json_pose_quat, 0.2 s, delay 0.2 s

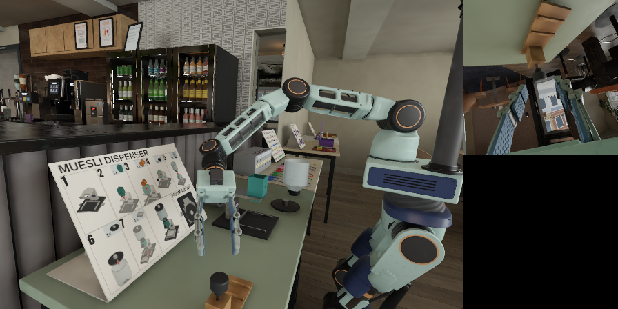R 325 612 124, -57 65 -51, -76 -65 0, 56. Base. Camera 82 965 383, 52 -83 -17, -84 -54 5
{"arm": {"position": [0.325, 0.612, 0.124], "rotation": [0.205, -0.789, 0.361, 0.453], "gripper": 0.056}, "base": [0.000, 0.000, 0.000]}

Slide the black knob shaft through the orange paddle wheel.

{"arm": {"position": [0.317, 0.622, 0.117], "rotation": [0.209, -0.786, 0.364, 0.455]}}
